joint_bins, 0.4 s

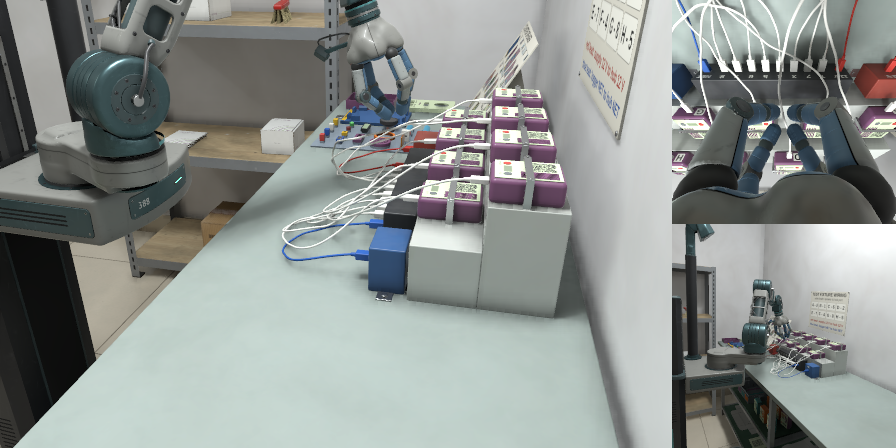R joints 28 -86 24 87 29 54 -15, 545 260 999, 35 2 -94, 63 73 25, 20, tips 0 -20 157, 19 0 157, 0 19 157, -19 0 157. Torso joints 571. Base. Camera 743 -795 1276, -26 86 -44, 96 28 -1

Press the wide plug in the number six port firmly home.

161 94 106 180 120 95 144 34 128 128 128 128 128 128 128 128 128 128 128 128 128 128 128 128
